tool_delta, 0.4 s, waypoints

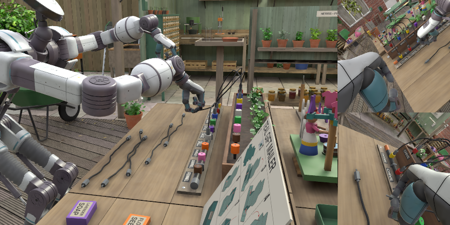R 119 445 1507, 9 98 -15, 84 0 55, 0, tips 25 44 133, 27 70 136, 9 55 79. L -15 265 1858, -1 100 0, -92 -1 39, 10, tips 24 -37 133, 26 -79 135, 8 -55 93. Base. Camera 499, 0 28 96, 100 1 0

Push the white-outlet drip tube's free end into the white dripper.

R438468421495452486500t504526483i506474482m500500500 L500500500t500500500i500500500m500500500 B500500500
